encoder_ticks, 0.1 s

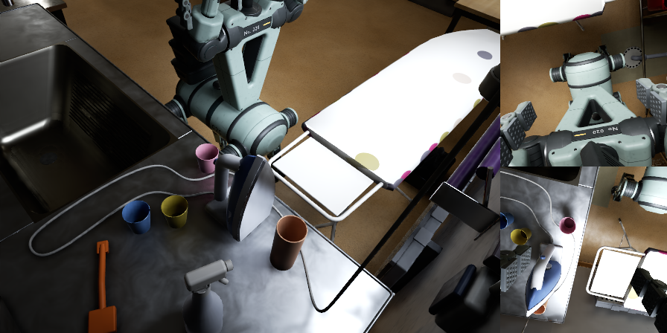R joints 166 -7 121 62 17 115 130, 367 -417 389, 0 0 -100, 0 100 0, 116. L joints 159 15 -105 83 -24 105 -112, 333 -9 316, 0 0 -100, 0 -100 0, 116. Torso joints 267. Camera 867 -852 715, -42 50 -76, 71 70 7
3939,1969,3428,2757,2242,3358,3524,116,3862,2219,857,2988,1769,3243,771,116,267

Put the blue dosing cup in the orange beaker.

3939,1969,3428,2757,2242,3358,3524,77,3862,2219,857,2988,1769,3243,771,116,267
